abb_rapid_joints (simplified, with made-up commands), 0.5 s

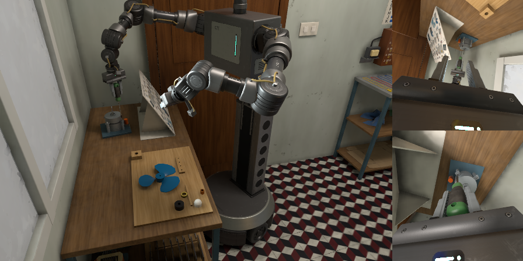R joints 106 31 -125 82 -65 17 -140, 596 -323 241, 0 0 -100, 98 18 0, 33. L joints 71 42 -63 102 -63 17 61, 531 114 327, 0 -78 -62, 100 0 0, 40. Torso joints 849. Base. Camera 1038 1063 842, -48 -71 -52, -82 57 -2
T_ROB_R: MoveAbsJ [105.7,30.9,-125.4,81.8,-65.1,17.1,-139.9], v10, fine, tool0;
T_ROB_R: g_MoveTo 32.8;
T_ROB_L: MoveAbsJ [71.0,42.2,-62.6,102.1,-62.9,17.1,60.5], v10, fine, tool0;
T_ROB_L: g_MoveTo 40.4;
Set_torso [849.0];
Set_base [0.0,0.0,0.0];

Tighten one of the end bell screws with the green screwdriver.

T_ROB_R: MoveAbsJ [105.7,30.5,-126.5,81.8,-63.9,17.2,-145.9], v10, fine, tool0;
T_ROB_R: g_MoveTo 19.6;
Set_base [-0.3,0.0,0.0];
